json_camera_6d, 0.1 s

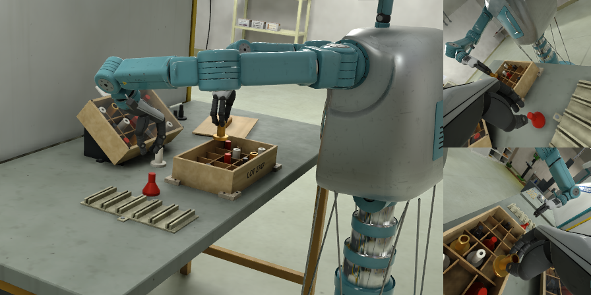R 1 -80 1853, -8 95 31, -47 23 -85, 16, tips 15 30 124, 24 60 125, 7 62 125. L -185 2 1581, -8 95 30, -74 15 -66, 15, tips 15 -31 125, 23 -62 125, 7 -62 125. Base. Camera 628, 8 -95 -30
{"right": {"position": [0.001, -0.080, 1.853], "rotation": [0.880, 0.215, -0.424, -0.468, 0.233, -0.852], "gripper": 0.016, "thumb": [0.015, 0.030, 0.124], "index": [0.024, 0.060, 0.125], "middle": [0.007, 0.062, 0.125]}, "left": {"position": [-0.185, 0.002, 1.581], "rotation": [0.669, 0.276, -0.690, -0.739, 0.149, -0.656], "gripper": 0.015, "thumb": [0.015, -0.031, 0.125], "index": [0.023, -0.062, 0.125], "middle": [0.007, -0.062, 0.125]}, "base": [0.000, 0.000, 0.000]}

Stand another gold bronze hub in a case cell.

{"right": {"position": [0.001, -0.079, 1.853], "rotation": [0.879, 0.218, -0.424, -0.469, 0.229, -0.853], "gripper": 0.001, "thumb": [0.016, 0.045, 0.120], "index": [0.023, 0.054, 0.123], "middle": [0.006, 0.053, 0.121]}, "left": {"position": [-0.185, 0.002, 1.581], "rotation": [0.669, 0.276, -0.691, -0.740, 0.149, -0.656], "gripper": 0.016, "thumb": [0.015, -0.031, 0.125], "index": [0.023, -0.062, 0.125], "middle": [0.007, -0.062, 0.125]}, "base": [0.000, 0.000, 0.000]}
